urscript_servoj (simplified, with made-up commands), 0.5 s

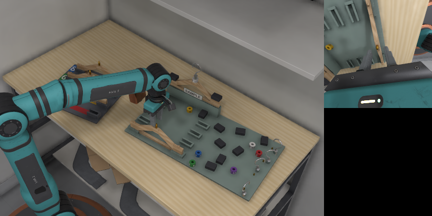R joints 32 -12 113 0 79 -114, 463 -247 142, 0 0 -100, -99 13 0, 34. Camera -612 -798 1376, 65 32 -69, 46 -89 3
servoj([0.5515, -0.2040, 1.9751, 0.0017, 1.3709, -1.9900])
rq_move(176)

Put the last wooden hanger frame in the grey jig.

servoj([0.5490, -0.1864, 2.0550, 0.0018, 1.2735, -1.9876])
